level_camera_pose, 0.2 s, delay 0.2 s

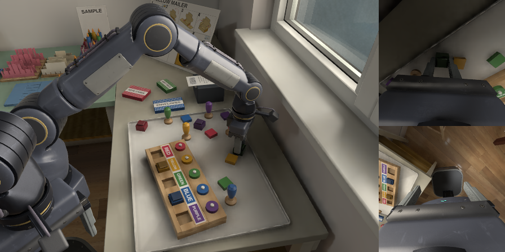R -213 437 224, 0 100 0, -64 0 -77, 110. L 150 657 698, 0 100 0, -45 0 -89, 32. Base. Camera 688, -1 63 77, 100 2 0
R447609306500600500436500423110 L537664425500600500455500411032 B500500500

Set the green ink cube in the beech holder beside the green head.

L536660424500600500455500410026
